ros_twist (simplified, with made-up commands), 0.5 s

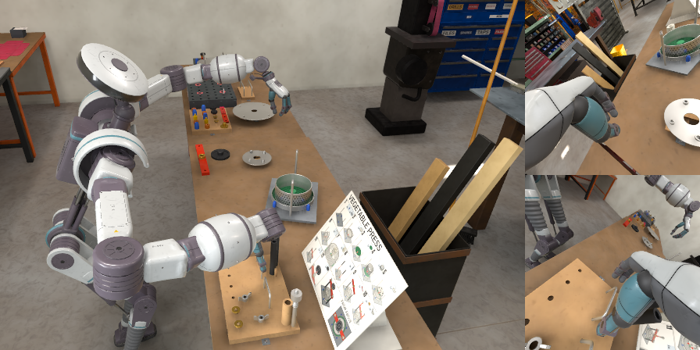R 502 -448 78, 12 0 -99, -2 100 0, 107, tips 21 -6 153, 30 121 155, 6 121 154. L 883 415 193, 0 1 -100, -71 71 0, 16, tips 21 -40 153, 30 -76 155, 6 -76 155. Base. Camera 163 -1484 1107, 27 80 -54, 95 -31 3

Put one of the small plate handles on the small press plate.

right_twist: {linear: {x: 0.000, y: 0.000, z: -0.055}, angular: {x: 0.00, y: 0.00, z: 0.00}}
right_gripper: {position: 0.098}
right_thumb: {thumb_x: 0.000, thumb_y: 0.012, thumb_z: 0.000}
right_index: {index_x: 0.000, index_y: -0.009, index_z: 0.000}
right_middle: {middle_x: -0.001, middle_y: -0.009, middle_z: 0.000}
left_twist: {linear: {x: 0.000, y: 0.000, z: 0.000}, angular: {x: 0.00, y: 0.00, z: 0.00}}
left_gripper: {position: 0.016}
left_thumb: {thumb_x: 0.000, thumb_y: 0.000, thumb_z: 0.000}
left_index: {index_x: 0.000, index_y: 0.000, index_z: 0.000}
left_middle: {middle_x: 0.000, middle_y: 0.000, middle_z: 0.000}
cmd_vel: {linear: {x: 0.000, y: 0.000}, angular: {z: 0.000}}
